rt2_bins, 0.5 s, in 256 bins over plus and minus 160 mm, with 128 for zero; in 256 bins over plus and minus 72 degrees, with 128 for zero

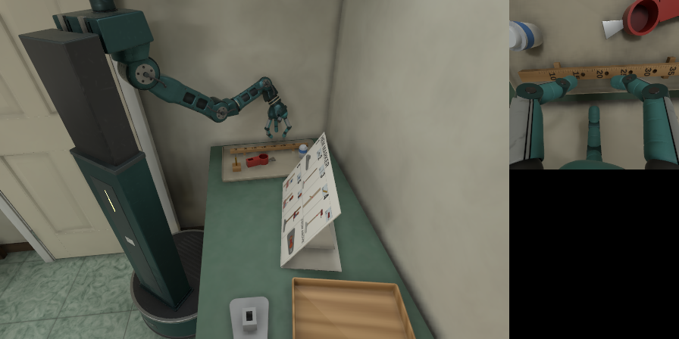R 579 -241 825, 0 0 -100, -6 100 0, 54, tips 0 -36 152, 31 18 153, -31 18 153. Base. Camera -485 -793 1517, 67 43 -61, 52 -85 -4

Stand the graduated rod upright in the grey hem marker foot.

0 118 131 115 128 128 132 161 128 128 128 128 128 128 128 128 128 128 128 128
